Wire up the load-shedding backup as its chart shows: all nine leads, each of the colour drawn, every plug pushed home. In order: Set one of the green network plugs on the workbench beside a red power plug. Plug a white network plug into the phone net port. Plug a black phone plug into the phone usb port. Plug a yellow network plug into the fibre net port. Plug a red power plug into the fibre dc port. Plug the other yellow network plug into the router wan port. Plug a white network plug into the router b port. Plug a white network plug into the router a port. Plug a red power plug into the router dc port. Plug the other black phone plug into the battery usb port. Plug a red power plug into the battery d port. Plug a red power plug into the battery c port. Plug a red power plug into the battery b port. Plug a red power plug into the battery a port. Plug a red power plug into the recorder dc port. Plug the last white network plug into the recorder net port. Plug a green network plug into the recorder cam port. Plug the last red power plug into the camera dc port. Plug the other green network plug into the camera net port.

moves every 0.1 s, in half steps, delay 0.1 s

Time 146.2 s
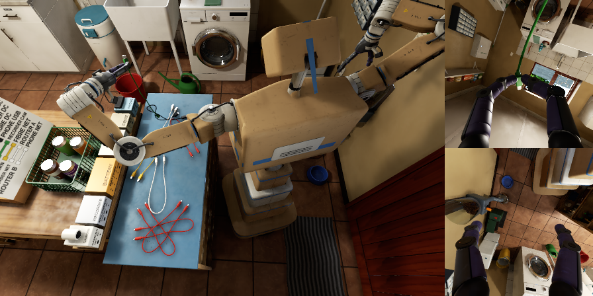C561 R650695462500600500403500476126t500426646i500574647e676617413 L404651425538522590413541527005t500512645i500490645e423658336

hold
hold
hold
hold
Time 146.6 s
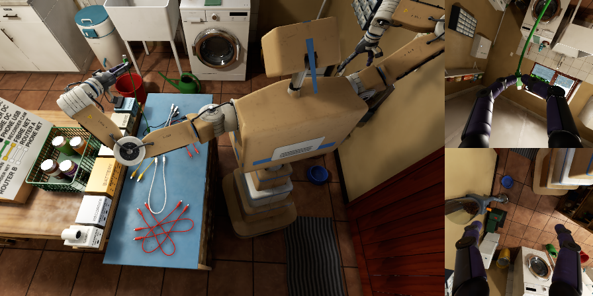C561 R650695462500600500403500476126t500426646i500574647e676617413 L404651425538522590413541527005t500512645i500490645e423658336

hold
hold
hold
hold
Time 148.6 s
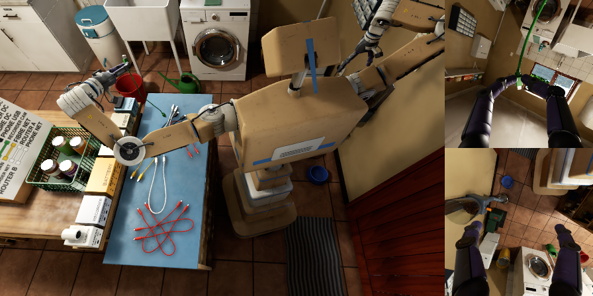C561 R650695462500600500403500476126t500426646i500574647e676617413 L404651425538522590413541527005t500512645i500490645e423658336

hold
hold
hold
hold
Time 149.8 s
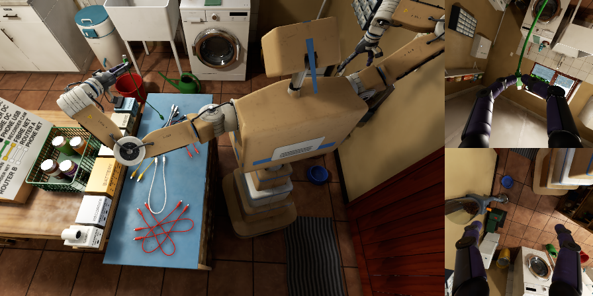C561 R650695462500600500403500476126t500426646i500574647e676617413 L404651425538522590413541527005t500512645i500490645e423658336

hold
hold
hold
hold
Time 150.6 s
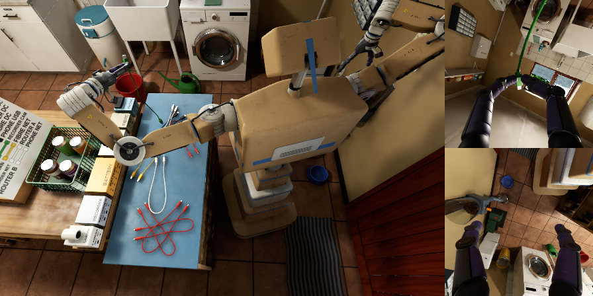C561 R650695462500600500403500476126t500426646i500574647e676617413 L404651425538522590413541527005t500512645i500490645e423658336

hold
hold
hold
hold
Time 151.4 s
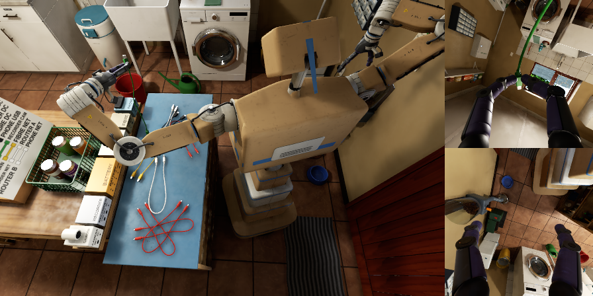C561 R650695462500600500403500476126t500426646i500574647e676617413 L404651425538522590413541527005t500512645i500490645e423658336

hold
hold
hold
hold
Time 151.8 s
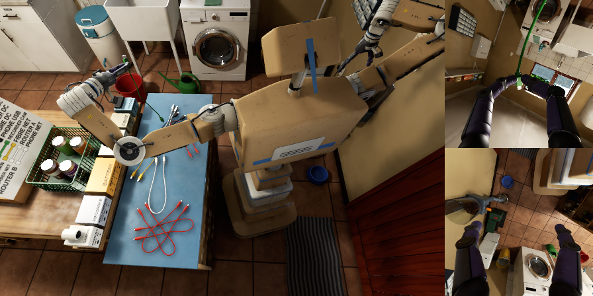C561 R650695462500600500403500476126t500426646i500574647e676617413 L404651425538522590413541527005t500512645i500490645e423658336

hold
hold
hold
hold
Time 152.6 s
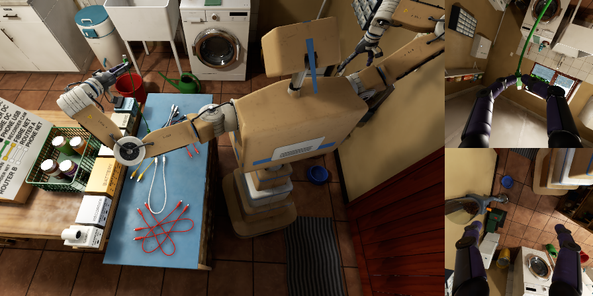C561 R650695462500600500403500476126t500426646i500574647e676617413 L404651425538522590413541527005t500512645i500490645e423658336

hold
hold
hold
hold
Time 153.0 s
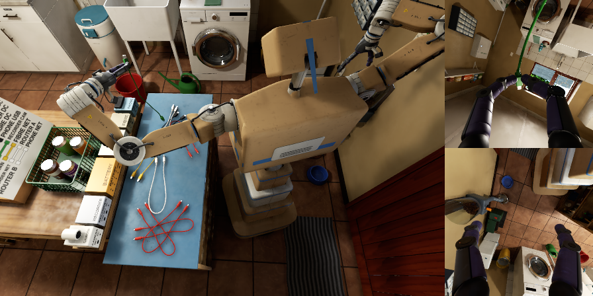C561 R650695462500600500403500476126t500426646i500574647e676617413 L404651425538522590413541527005t500512645i500490645e423658336

hold
hold
hold
hold
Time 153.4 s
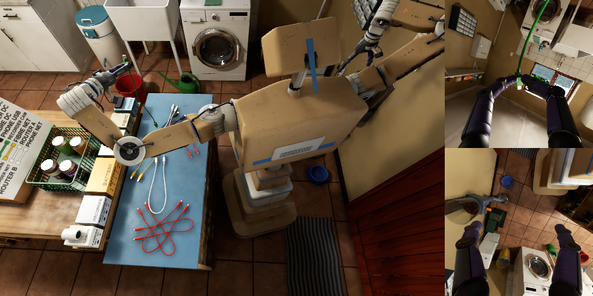C561 R650695462500600500403500476126t500426646i500574647e676617413 L404651425538522590413541527005t500512645i500490645e423658336

hold
hold
hold
hold
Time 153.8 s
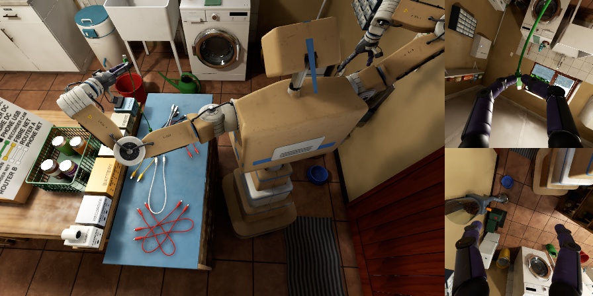C561 R650695462500600500403500476126t500426646i500574647e676617413 L404651425538522590413541527005t500512645i500490645e423658336

hold
hold
hold
hold
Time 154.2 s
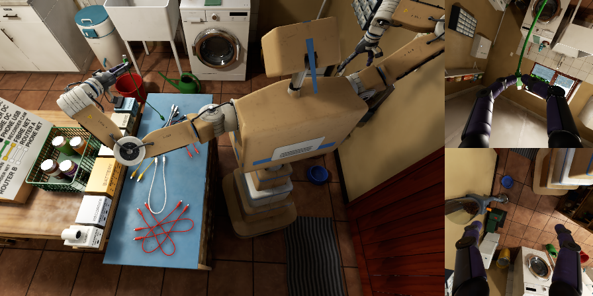C561 R650695462500600500403500476126t500426646i500574647e676617413 L404651425538522590413541527005t500512645i500490645e423658336

hold
hold
hold
hold
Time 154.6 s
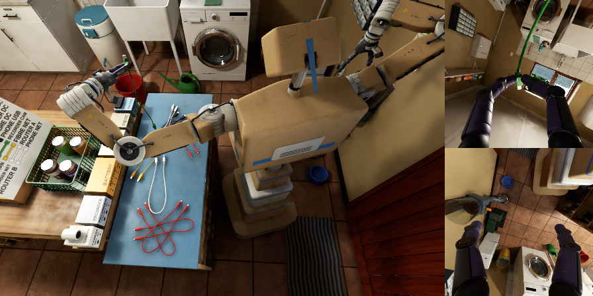C561 R650695462500600500403500476126t500426646i500574647e676617413 L404651425538522590413541527005t500512645i500490645e423658336

hold
hold
hold
hold
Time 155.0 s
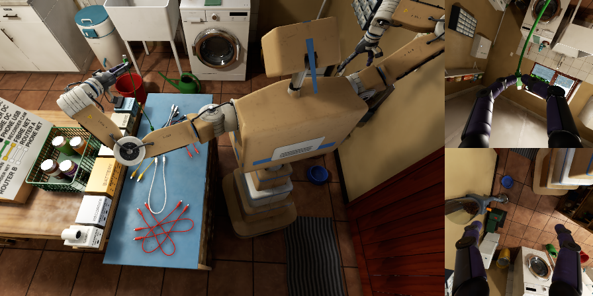C561 R650695462500600500403500476126t500426646i500574647e676617413 L404651425538522590413541527005t500512645i500490645e423658336

hold
hold
hold
hold
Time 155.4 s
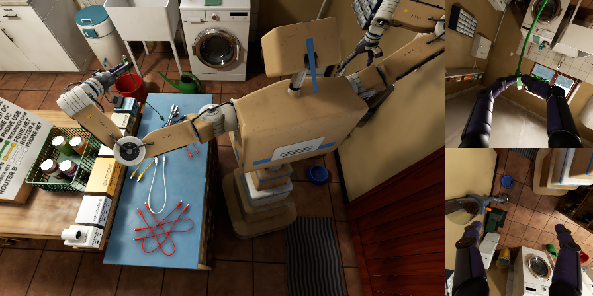C561 R650695462500600500403500476126t500426646i500574647e676617413 L404651425538522590413541527005t500512645i500490645e423658336

hold
hold
hold
hold
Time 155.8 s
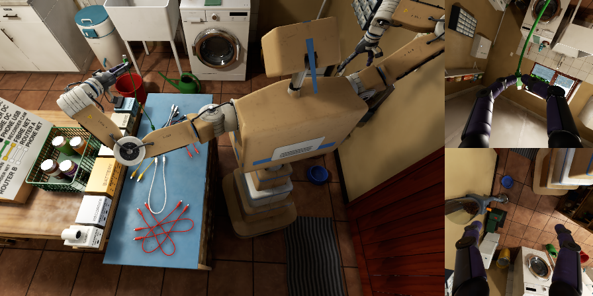C561 R650695462500600500403500476126t500426646i500574647e676617413 L404651425538522590413541527005t500512645i500490645e423658336

hold
hold
hold
hold
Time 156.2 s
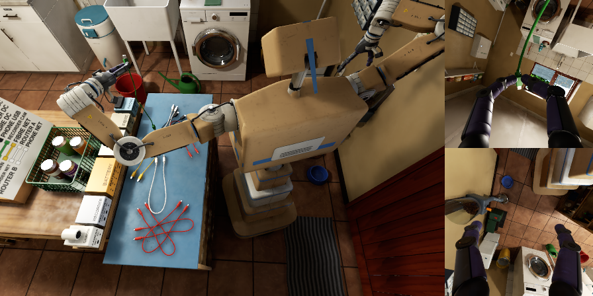C561 R650695462500600500403500476126t500426646i500574647e676617413 L404651425538522590413541527005t500512645i500490645e423658336

hold
hold
hold
hold
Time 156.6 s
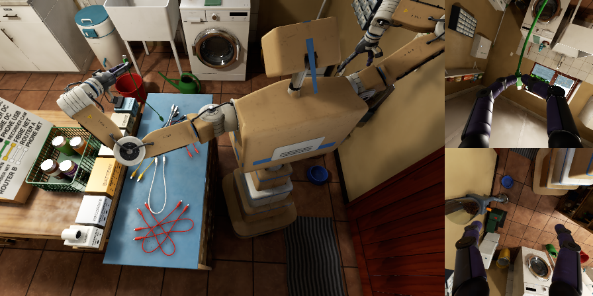C561 R650695462500600500403500476126t500426646i500574647e676617413 L404651425538522590413541527005t500512645i500490645e423658336

hold
hold
hold
hold
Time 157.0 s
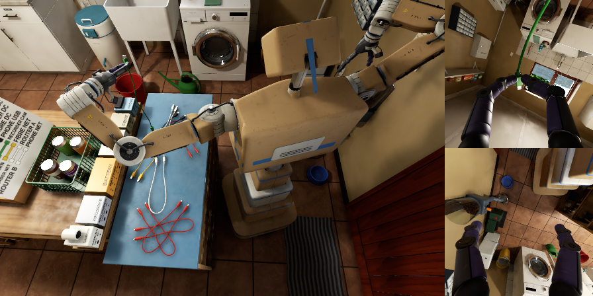C561 R650695462500600500403500476126t500426646i500574647e676617413 L404651425538522590413541527005t500512645i500490645e423658336

hold
hold
hold
hold
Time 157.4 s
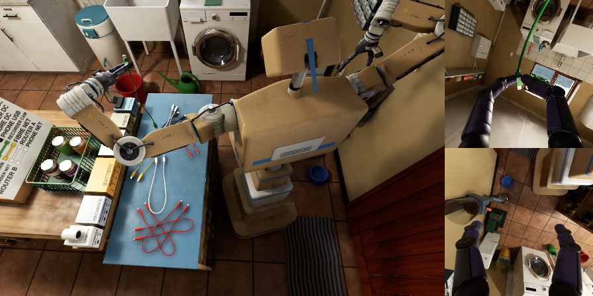C561 R650695462500600500403500476126t500426646i500574647e676617413 L404651425538522590413541527005t500512645i500490645e423658336

hold
hold
hold
hold
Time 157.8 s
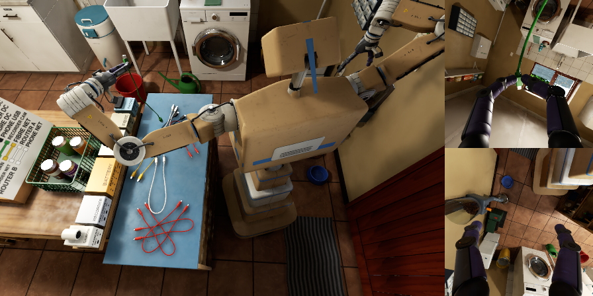C561 R650695462500600500403500476126t500426646i500574647e676617413 L404651425538522590413541527005t500512645i500490645e423658336

hold
hold
hold
hold
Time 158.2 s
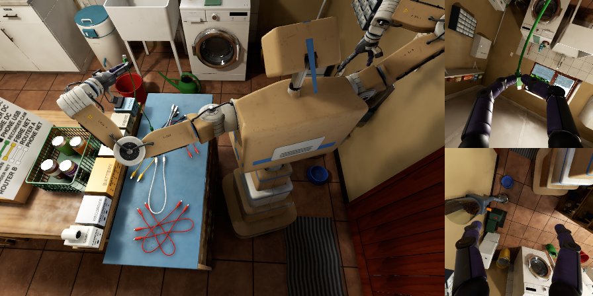C561 R650695462500600500403500476126t500426646i500574647e676617413 L404651425538522590413541527005t500512645i500490645e423658336

hold
hold
hold
hold
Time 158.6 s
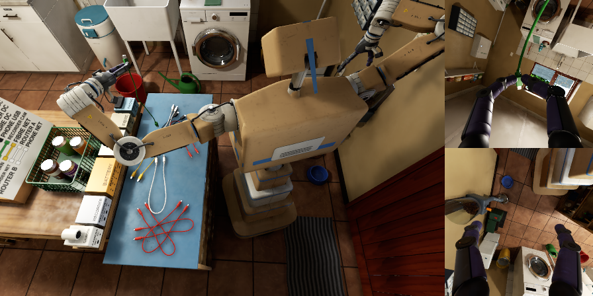C561 R650695462500600500403500476126t500426646i500574647e676617413 L404651425538522590413541527005t500512645i500490645e423658336

hold
hold
hold
hold
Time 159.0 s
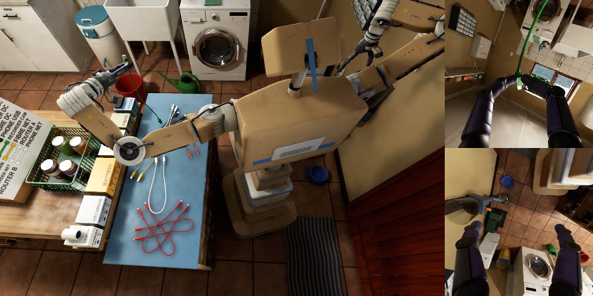C561 R650695462500600500403500476126t500426646i500574647e676617413 L404651425538522590413541527005t500512645i500490645e423658336

hold
hold
hold
hold
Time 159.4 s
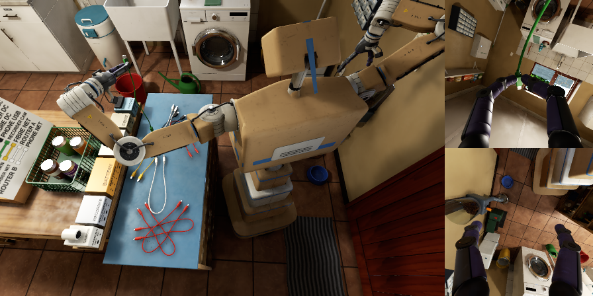C561 R650695462500600500403500476126t500426646i500574647e676617413 L404651425538522590413541527005t500512645i500490645e423658336

hold
hold
hold
hold
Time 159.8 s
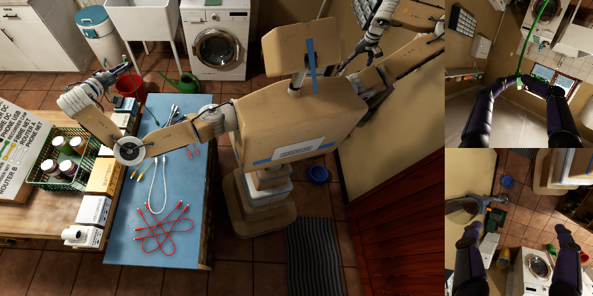C561 R650695462500600500403500476126t500426646i500574647e676617413 L404651425538522590413541527005t500512645i500490645e423658336

hold
hold
hold
hold
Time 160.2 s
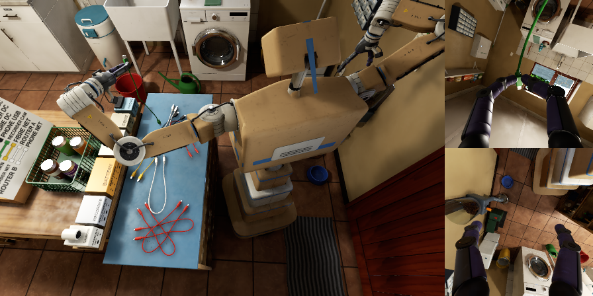C561 R650695462500600500403500476126t500426646i500574647e676617413 L404651425538522590413541527005t500512645i500490645e423658336

hold
hold
hold
hold
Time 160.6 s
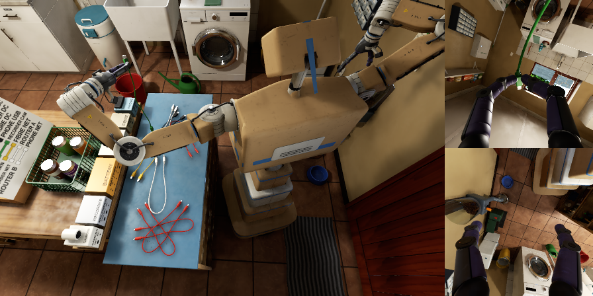C561 R650695462500600500403500476126t500426646i500574647e676617413 L404651425538522590413541527005t500512645i500490645e423658336

hold
hold
hold
hold
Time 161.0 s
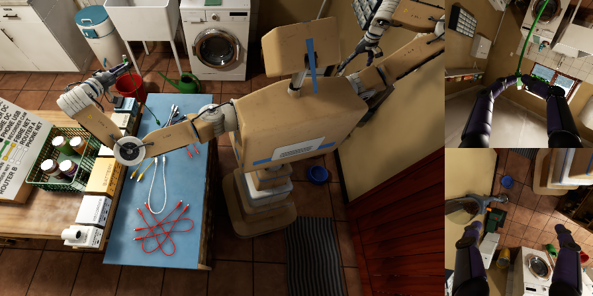C561 R650695462500600500403500476126t500426646i500574647e676617413 L404651425538522590413541527005t500512645i500490645e423658336

hold
hold
hold
hold
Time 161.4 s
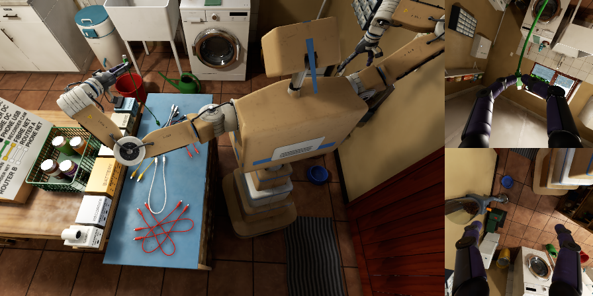C561 R650695462500600500403500476126t500426646i500574647e676617413 L404651425538522590413541527005t500512645i500490645e423658336

hold
hold
hold
hold
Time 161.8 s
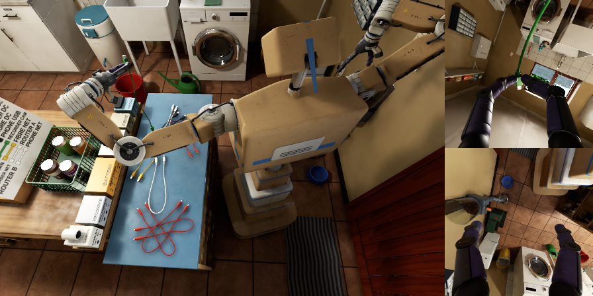C561 R650695462500600500403500476126t500426646i500574647e676617413 L404651425538522590413541527005t500512645i500490645e423658336

hold
hold
hold
hold
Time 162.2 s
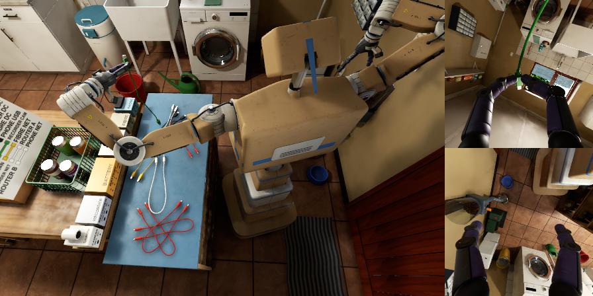C561 R650695462500600500403500476126t500426646i500574647e676617413 L404651425538522590413541527005t500512645i500490645e423658336

hold
hold
hold
hold
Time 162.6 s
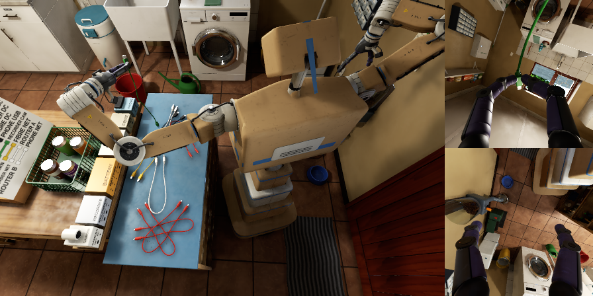C561 R650695462500600500403500476126t500426646i500574647e676617413 L404651425538522590413541527005t500512645i500490645e423658336

hold
hold
hold
hold
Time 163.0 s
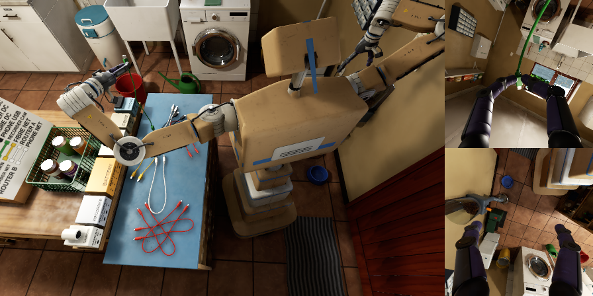C561 R650695462500600500403500476126t500426646i500574647e676617413 L404651425538522590413541527005t500512645i500490645e423658336

hold
hold
hold
hold
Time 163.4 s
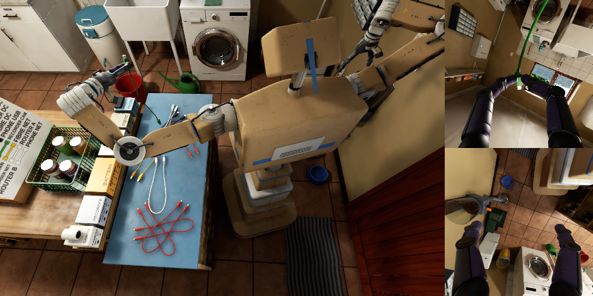C561 R650695462500600500403500476126t500426646i500574647e676617413 L404651425538522590413541527005t500512645i500490645e423658336

hold
hold
hold
hold
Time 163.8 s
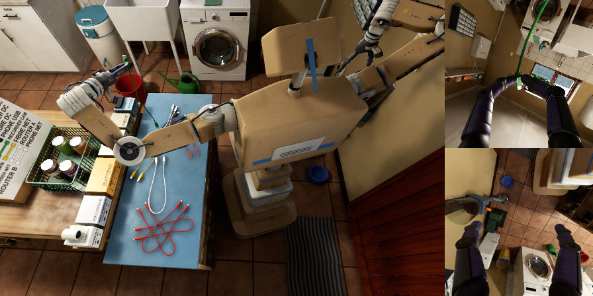C561 R650695462500600500403500476126t500426646i500574647e676617413 L404651425538522590413541527005t500512645i500490645e423658336

hold
hold
hold
hold
